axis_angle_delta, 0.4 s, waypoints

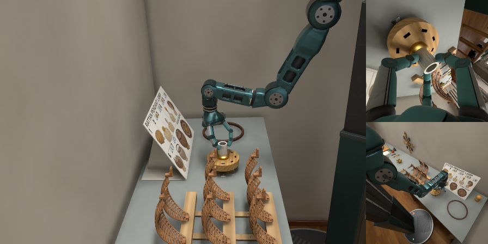R 363 225 111, -55 21 -81, -75 29 59, 42, tips 0 -29 153, 25 15 153, -26 15 153. Base. Camera -406 1245 855, 62 -65 -44, -74 -67 -7

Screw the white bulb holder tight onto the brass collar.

position: 0.0 0.0 0.0; rotation: 0.00 -0.02 1.00 11.7; gripper: 2.3; thumb: 0.0 1.2 -0.3; index: -1.2 -0.8 -0.4; middle: 1.2 -0.7 -0.4
